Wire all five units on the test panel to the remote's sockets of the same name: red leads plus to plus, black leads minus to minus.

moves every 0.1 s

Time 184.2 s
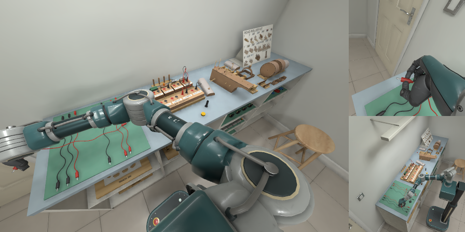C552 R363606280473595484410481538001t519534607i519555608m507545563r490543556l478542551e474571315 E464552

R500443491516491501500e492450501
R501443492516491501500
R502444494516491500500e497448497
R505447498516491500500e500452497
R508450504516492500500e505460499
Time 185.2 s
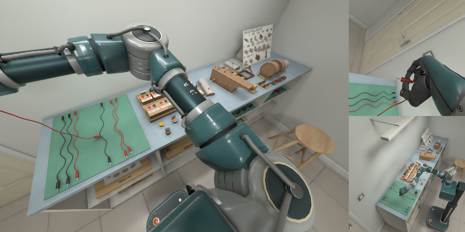C552 R377560295468589531405469492001t519534607i519555608m507545563r490543556l478542551e484531323 E464552

R534487541515491500500
R534488542516492500500e543502524
R533488541516492500500e544502521
R526484532515492500500
R517477521515492500500
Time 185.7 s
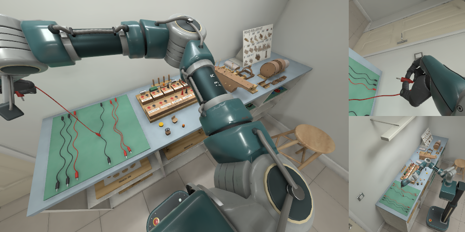C552 R392552316461577550409474469001t519534607i519555608m507545563r490543556l478542551e506530333 E464552

R509469509516491500500
R503461503516491500500
R501456501516492500500
R501453500516492501500e506477492
R502452501516491501500e507478492
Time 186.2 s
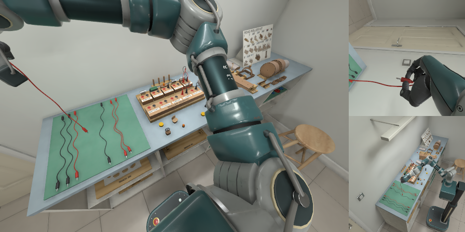C552 R394529319451560564416486448001t519534607i519555608m507545563r490543556l478542551e512519332 E464552

R502451501517491501500e505480492
R501452502517492501500e503483492
R500453501516492500500e501485492
R500468500511494500500
R500487499
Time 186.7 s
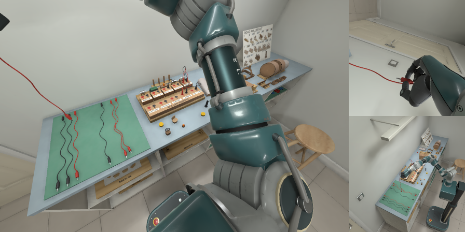C552 R394507321442542569423500436001t519534607i519555608m507545563r490543556l478542551e513511328 E464552

hold
hold
hold
hold
hold
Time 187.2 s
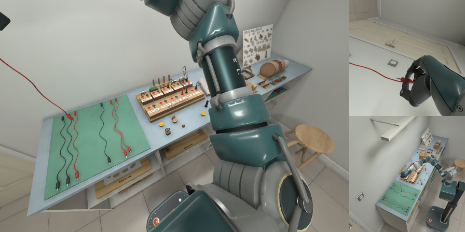C552 R394507321442542570423500436001t519534607i519555608m507545563r490543556l478542551e513511328 E464552

R500501497
hold
R500500498
hold
hold
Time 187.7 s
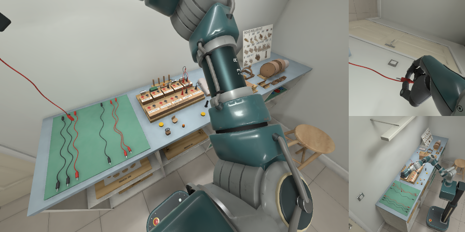C552 R394507321442542570423500436001t519534607i519555608m507545563r490543556l478542551e513511328 E464552

B500499500
R500500498 B499495500
B499489500
B498482500
B497475500
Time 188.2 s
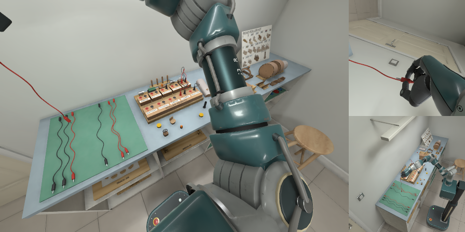C552 R395508321442542570423500436001t519534607i519555608m507545563r490543556l478542551e513511327 E464552

B497469500
B496464500
B496459500
B495454500
B495451500
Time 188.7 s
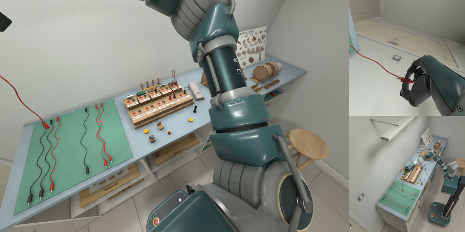C552 R395508321442542570423500436001t519534607i519555608m507545563r490543556l478542551e511511326 E464552

B494448500
B494446500
B494444500
B494443500
B494443500
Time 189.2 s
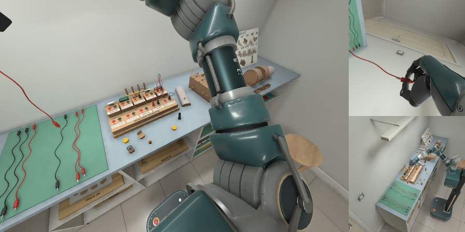C552 R395507321442542570423500436001t519534607i519555608m507545563r490543556l478542551e511511326 E464552

B494444500
B494445500
B494447500
B494450500
B495454499
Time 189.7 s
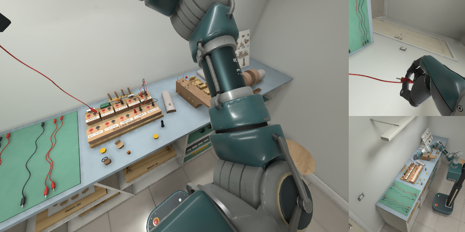C552 R394507321442542570423500436001t519534607i519555608m507545563r490543556l478542551e511511326 E464552

B496459500
B496464500
B496469500
B497474500
B498481500
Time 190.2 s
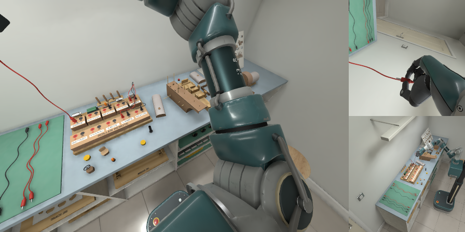C552 R394507321442542570423500436001t519534607i519555608m507545563r490543556l478542551e511511327 E464552

B499487500
hold
hold
hold
hold
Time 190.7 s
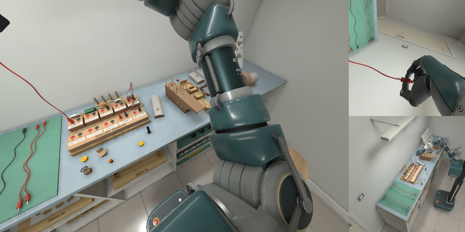C552 R394508321442542570423500436001t519534607i519555608m507545563r490543556l478542551e513511328 E464552

hold
hold
R500500498
hold
hold
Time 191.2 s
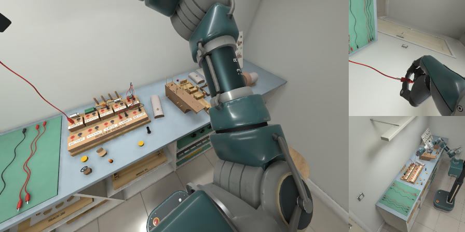C552 R394508321442542570423500436001t519534607i519555608m507545563r490543556l478542551e513511328 E464552

R504494499499503500500
R512486501496507499500
R517480501495509499500
R518479501495510499500
R519485503495510499500
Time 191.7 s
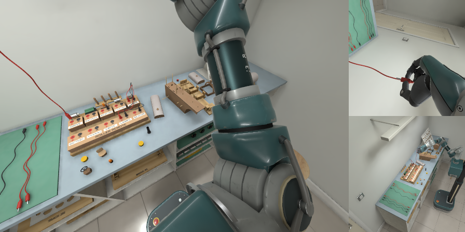C552 R402500323452548573415497447001t519534607i519555608m507545563r490543556l478542551e516506325 E464552

R521492503495510498500
R529492505495510498500
R538485508494510499500e526492498
R543480509494510499500e529491497
R544480509495509498500e527493497
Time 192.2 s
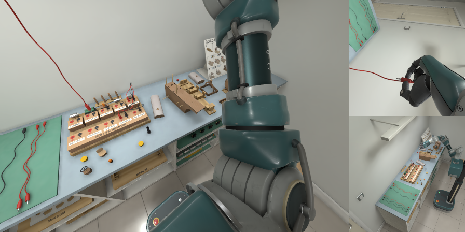C552 R422493327467557575407494464001t519534607i519555608m507545563r490543556l478542551e527502324 E464552

R544486509495509498500e528497499
R547493511495510498500e532501500
R550497512494510499500e535504501
R551499512494510499500
R548504511495510498500
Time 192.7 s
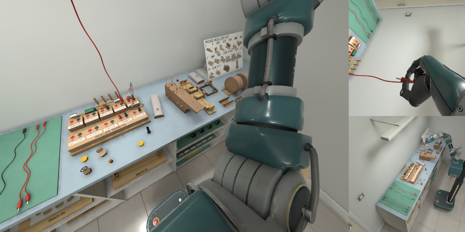C552 R448491334481565573402493481001t519534607i519555608m507545563r490543556l478542551e544503324 E464552

R544511510495510498500
R541516509494510498500
R540520509494510498500e532515499
R539521509495510498500
R539522509495510498500
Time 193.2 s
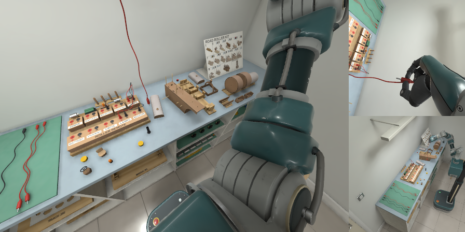C552 R471501340496573569400495500001t519534607i519555608m507545563r490543556l478542551e561510324 E464552

R536526509494510499500
R533533509494510499500
R530539509495510498500
R528543508495510498500e528526496
R524545506494510498500e526525495
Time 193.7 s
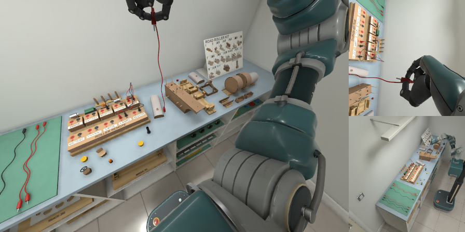C552 R489522346510579560402498519001t519534607i519555608m507545563r490543556l478542551e575523323 E464552

R520547505495509499500e522526495
R513546505498509498500e517524497
R507544507501509497500e511518498
R500539510503509497500
R493534513504509497500
